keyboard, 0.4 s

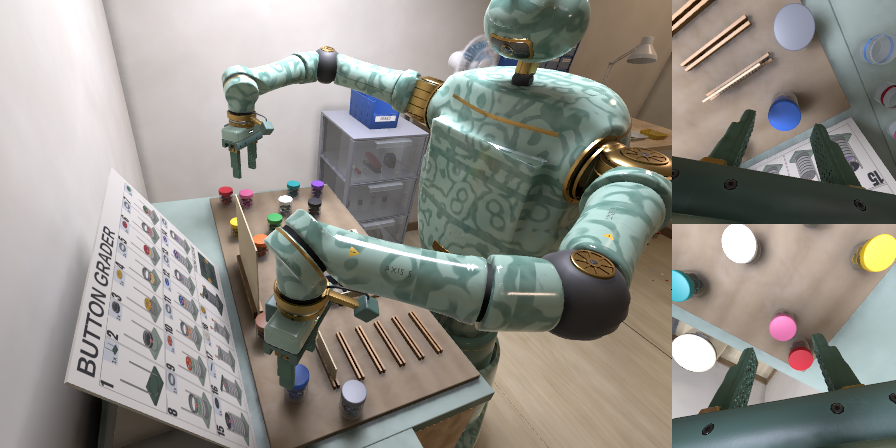R -206 421 873, 0 100 0, -38 0 -93, 58. L -15 461 327, 0 100 0, -37 0 -93, 58. Base. Camera 552, 5 55 83, 100 -9 0

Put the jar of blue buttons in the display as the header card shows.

L> a1 f19
